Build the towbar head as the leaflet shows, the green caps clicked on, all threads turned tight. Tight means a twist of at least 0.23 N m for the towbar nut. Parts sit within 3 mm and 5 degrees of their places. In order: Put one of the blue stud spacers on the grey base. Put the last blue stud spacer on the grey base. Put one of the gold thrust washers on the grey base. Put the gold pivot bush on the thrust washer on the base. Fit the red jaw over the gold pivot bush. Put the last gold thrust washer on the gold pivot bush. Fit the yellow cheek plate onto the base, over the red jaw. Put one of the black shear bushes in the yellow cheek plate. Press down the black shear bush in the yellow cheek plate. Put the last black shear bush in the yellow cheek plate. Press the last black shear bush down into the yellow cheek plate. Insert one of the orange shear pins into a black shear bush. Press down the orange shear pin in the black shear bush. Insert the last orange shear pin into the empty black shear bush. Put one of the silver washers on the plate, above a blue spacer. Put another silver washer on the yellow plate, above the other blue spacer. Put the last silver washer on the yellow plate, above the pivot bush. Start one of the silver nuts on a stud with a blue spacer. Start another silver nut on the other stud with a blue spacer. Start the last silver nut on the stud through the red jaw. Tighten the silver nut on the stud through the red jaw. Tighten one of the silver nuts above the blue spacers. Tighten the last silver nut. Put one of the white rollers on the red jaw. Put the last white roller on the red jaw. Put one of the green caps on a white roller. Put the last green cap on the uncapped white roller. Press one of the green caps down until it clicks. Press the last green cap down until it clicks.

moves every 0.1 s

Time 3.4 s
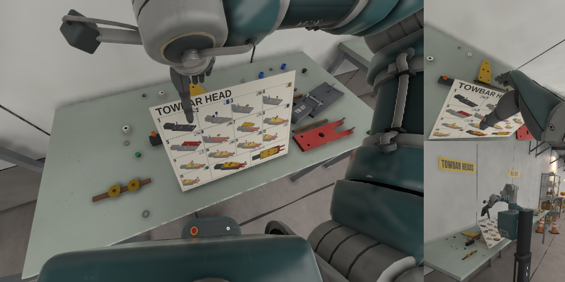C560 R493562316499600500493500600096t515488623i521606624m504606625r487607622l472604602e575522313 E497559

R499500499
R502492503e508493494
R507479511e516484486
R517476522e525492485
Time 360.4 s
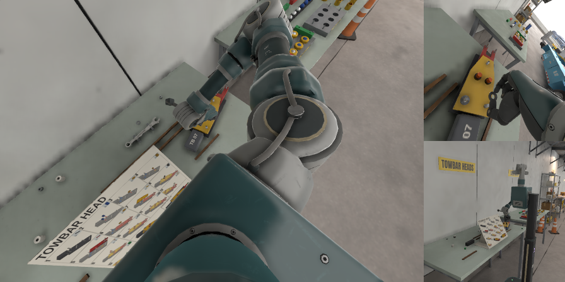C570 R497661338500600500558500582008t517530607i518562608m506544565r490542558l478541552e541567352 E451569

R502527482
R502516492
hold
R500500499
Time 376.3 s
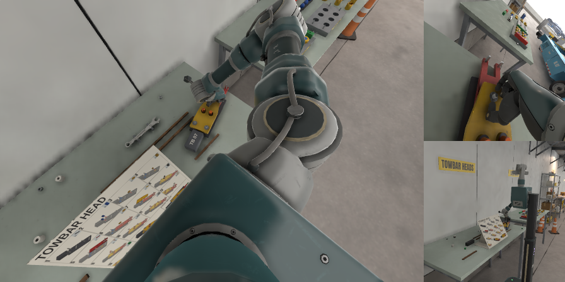C570 R507673375496600503568501573017t517524607i517569608m506544573r490540565l478539557e548566351 E451569

R501491499
R501476499l501500502
R504461499m500500501l501500501
R509452500
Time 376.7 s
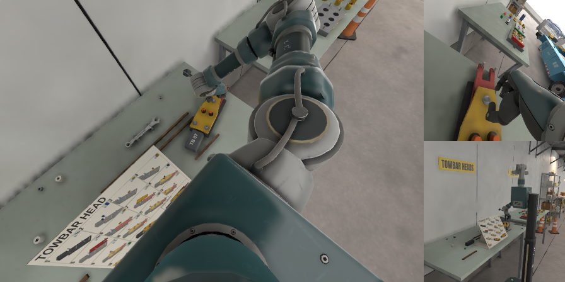C570 R508662375496600503568501573017t517524607i517569608m506544574r490540566l479540559e554561350 E451569

R517450502500499500500l500499501
R525452503
R533457505500499499500
R539463506500499499500
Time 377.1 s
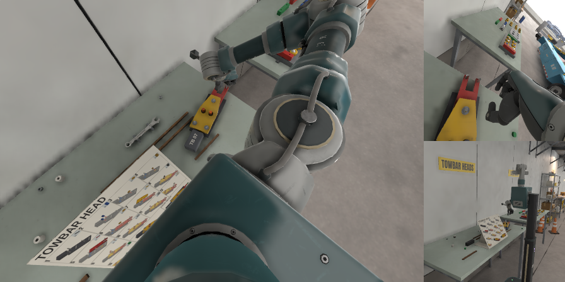C570 R519643377496600503567501574017t517524607i517569608m506544574r490540566l478539560e572554343 E451569

R544468505500499500500
R547471502500499500500
R547472497500499500500
R546472491501499500500e544502450
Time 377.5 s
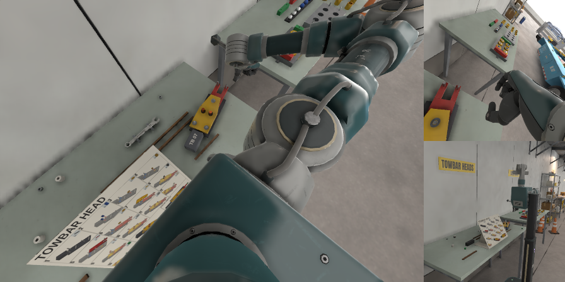C570 R538631378496600502566501575017t517524607i517569608m506544574r490540566l478539560e592553327 E451569

R545472485501499500500e539505447
R544473480500499500500e535503444
R543473477500499499500e531499442
R541473474500499499500e526498440
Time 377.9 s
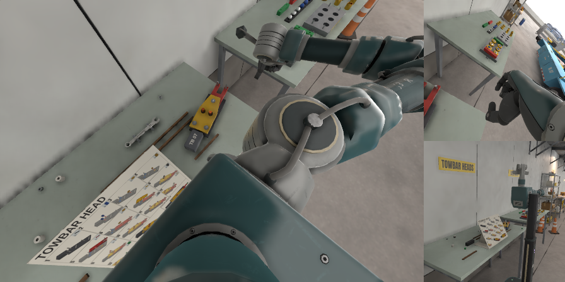C570 R557620370496600503564500577017t517524607i517569608m506544574r490540566l478539560e607554303 E451569

R539474472500499500500e520497439
R537475471500499500500e515494439
R532477474e510492446
R525481478499499500500e505493457
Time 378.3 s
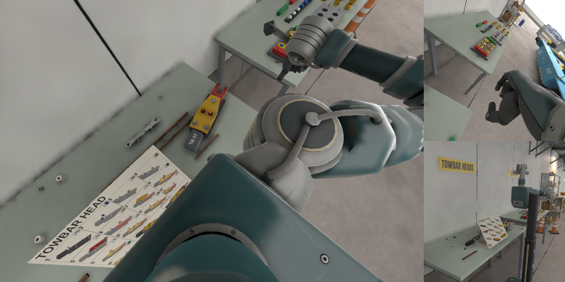C569 R572610360496600503563500577017t517524607i517569608m506544574r490540566l478539560e614552279 E451569

R516488486
R506495494
hold
hold
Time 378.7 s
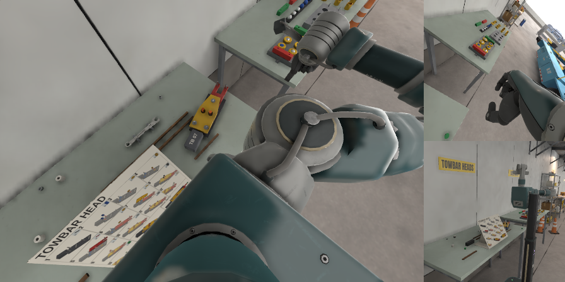C569 R575608357495600503563501578017t517524607i517569608m506544574r490540566l478539560e615550271 E451569

hold
hold
R497500500
R497500501
hold
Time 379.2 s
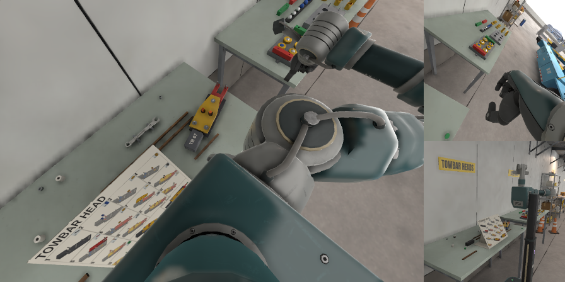C569 R575608357495600502563501578017t517524607i517569608m506544574r490540566l478539560e615550272 E451569

hold
hold
B501500501
B503503508
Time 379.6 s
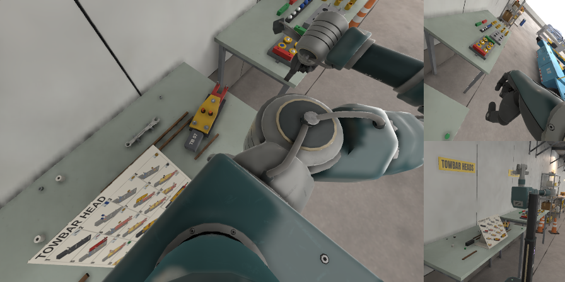C569 R575608357495600503563501578017t517524607i517569608m506544574r490540566l478539560e615550272 E451569

B507508520
B511514534
B514520545
B517524554
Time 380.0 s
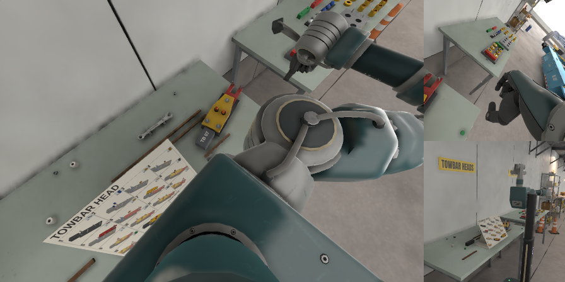C570 R574608357495600502563501578017t517524607i517569608m506544574r490540566l478539560e616550270 E451569

B520528563
B522531570
B524533575
B524535578
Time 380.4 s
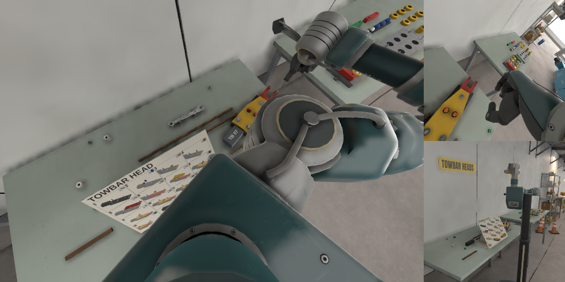C570 R575608357495600502563501578017t517524607i517569608m506544574r490540566l478539560e618550269 E451569

B525535580
B524535580
B524534577
B522533572
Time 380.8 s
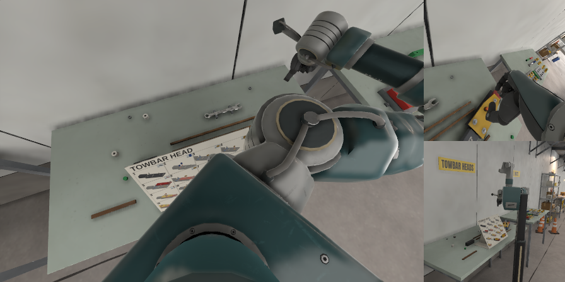C570 R575608357495600502563501578017t517524607i517569608m506544574r490540566l478539560e618550269 E451569

B521529566
B518525559
B515521550
B512517539
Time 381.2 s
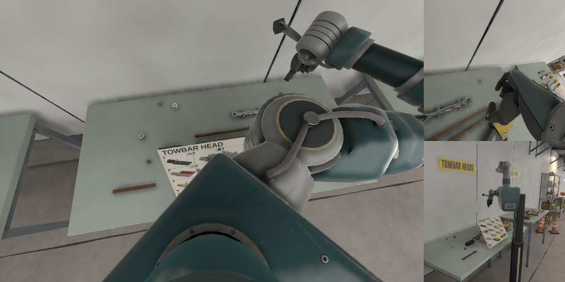C570 R575608357496600502563501578017t517524607i517569608m506544574r490540566l478539560e617550270 E451569

B509512527
B505506515
hold
hold
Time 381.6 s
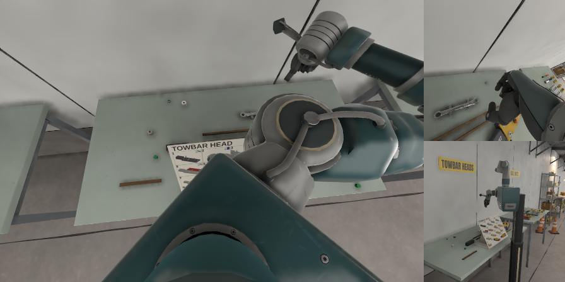C569 R575608357496600502563501578017t517524607i517569608m506544574r490540566l478539560e615550272 E451569

hold
hold
hold
hold
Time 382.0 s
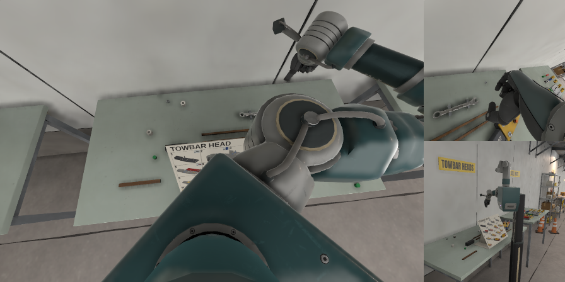C569 R575608357495600503563501578017t517524607i517569608m506544574r490540566l478539560e615550272 E451569

hold
hold
R495485501t500501500i500499500
R489471504
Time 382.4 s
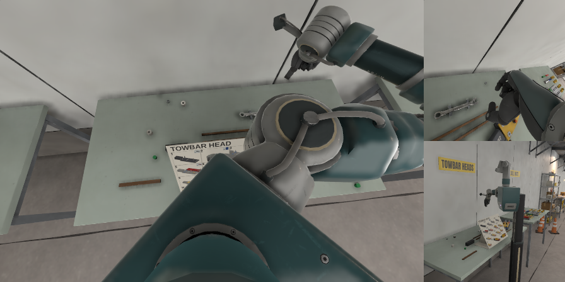C570 R574604358495600503563501578017t517524607i517569608m506544575r490540566l478539560e614550272 E451569

R475470511e497498531
R461480518e493500551
R453494523500500499500e489499561
R451507523e484501563
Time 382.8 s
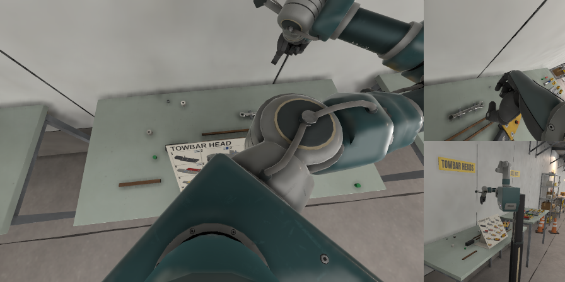C570 R559597365496600502563501578016t517525607i517568608m506544574r490540566l478539560e612547290 E451569

R451516521
R452519521
R454523519
R454524518500500499500
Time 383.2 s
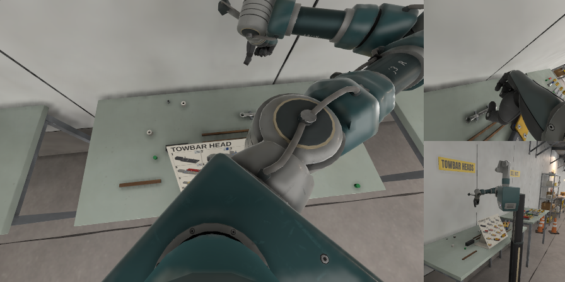C570 R539607374497600502563501578016t517525607i517568608m506544575r490540566l478539560e602549315 E451569

R454524517
R454524516
R453524514
R453525511500500500500
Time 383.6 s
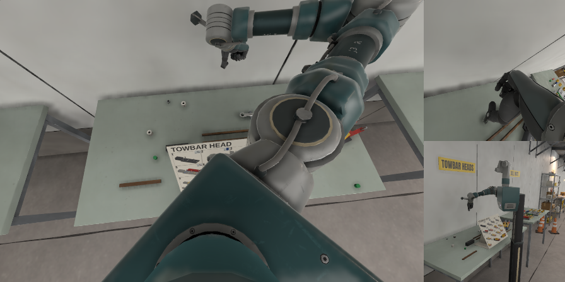C570 R520617380498600502563500578016t517525607i517568608m506544575r490540566l478539560e585551334 E451569

R453524509
R453524507
R452524505500499500500
R452524503e452511521
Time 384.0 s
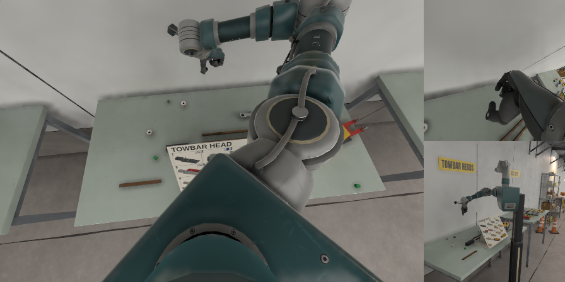C570 R500628384498600501563500578016t517525607i517568608m506544574r490540566l478539560e566556346 E451569

R452524501500500500500
R452523500
R452524498
R452523497500500500500
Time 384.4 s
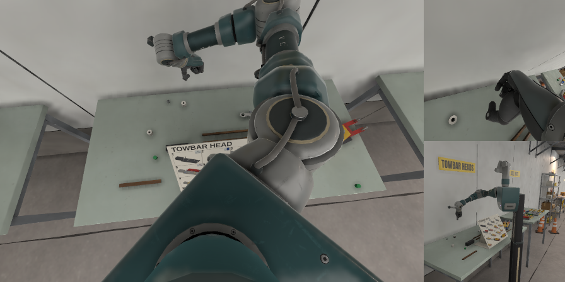C570 R479638384498600501563501578016t517525607i517568608m506544575r490540566l478539560e545561352 E451569

R453525495
R454526495
R455529495500500499500
R457531495
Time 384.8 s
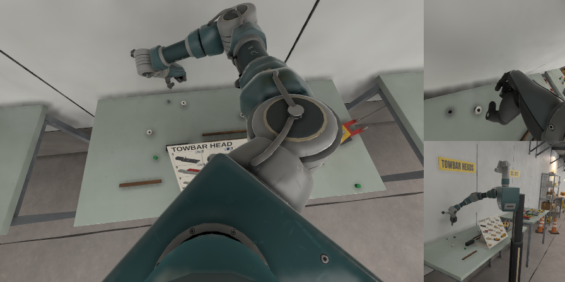C570 R460649383500600500563500577016t517525607i517568608m506544575r490540566l478539560e523569352 E451569

R461536495
R465539496
R472543497
R479545497500499500500
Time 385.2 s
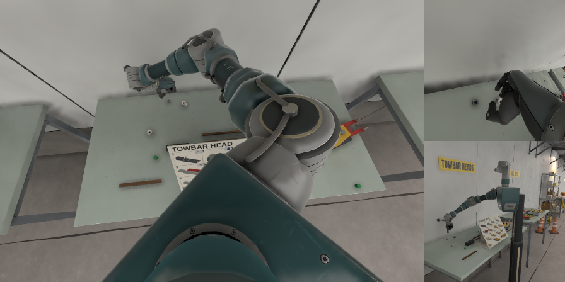C570 R446667382500600500563500577016t517525607i517568608m506544575r490540566l478539560e505579345 E451569

R488539497
R495530498
R500516499
R501506499
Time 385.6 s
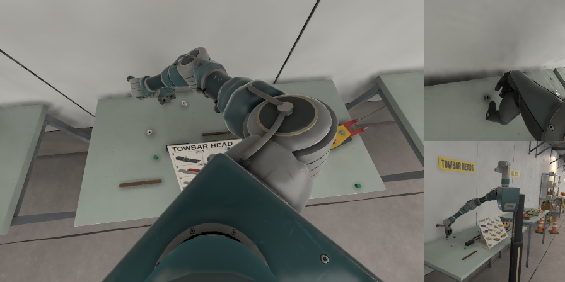C570 R444678381500600500563500578016t517525607i517568608m506544574r490540566l478539560e497587338 E451569

hold
hold
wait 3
R501498497
hold
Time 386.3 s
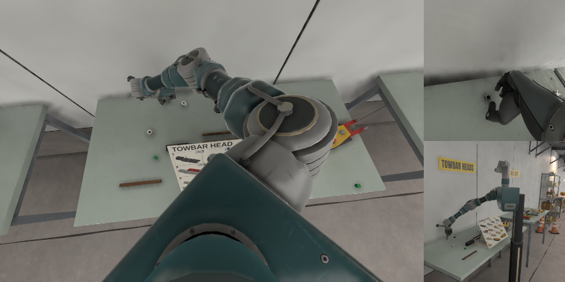C570 R444678381500600500563500578016t517525607i517568608m506544575r490540566l478539560e497587338 E451569

R501498498
hold
hold
R500503499500497500500
R500507500500494500500
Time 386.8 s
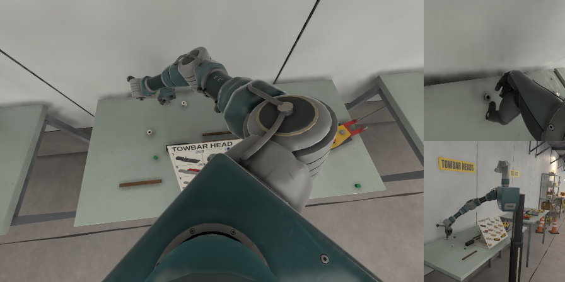C570 R444678381500600500561500579016t517525607i517568608m506544574r490540566l478539560e497587338 E451569

R500510500500493500500
R499509501500494500500
R499509500500496500500
R500509499
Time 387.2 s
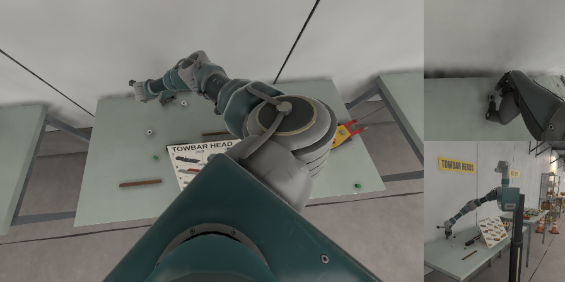C570 R443682382500600499555501584016t517525607i517568608m506544574r490540566l478539560e496589336 E451569

R501508498
R501506498
hold
hold
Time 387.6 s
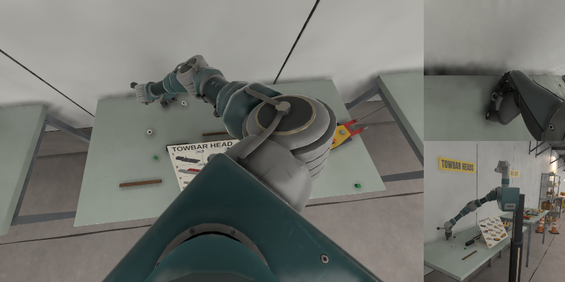C570 R443685382500600500554500584016t517525607i517568608m506544574r490540566l478539560e495591335 E451569

Rt500502499i500497500
Rt501505499i501495500
hold
Ri501495500
Rt500502501i500496501
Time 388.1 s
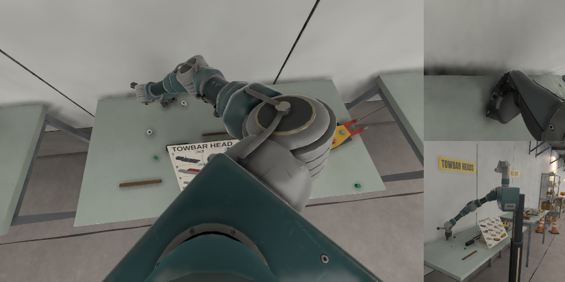C570 R443685382500600500554500584009t518529606i518563607m506544574r490540566l478539560e495591335 E451569

Ri500496501
Rt500503500i500496500
Rt500500499i500499500
Rt500502499i500498499m500500499r500500499l501501499
